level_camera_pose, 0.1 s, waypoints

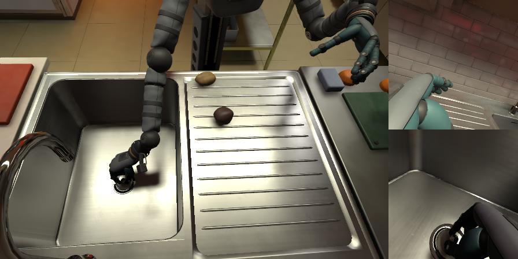R -220 820 283, -3 95 -31, -100 -5 -6, 2, tips 16 36 123, 16 61 125, 7 45 63, -10 43 56, -21 41 51. L 347 352 420, -76 45 -48, -39 29 88, 96, tips 15 12 123, 21 -106 124, 4 -106 125, -13 -107 122, -28 -104 102. Camera 1410, 4 85 53, 100 -5 0
R445705321497595469400495494002t500500500i500500500m500500500r500500500l500500500 L587588355424545452461529588096t500500500i500500500m500500500r500500500l500500500

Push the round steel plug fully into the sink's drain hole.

R445705321497595469400495495000t501513496i502487496m500500501r500500501l500499501
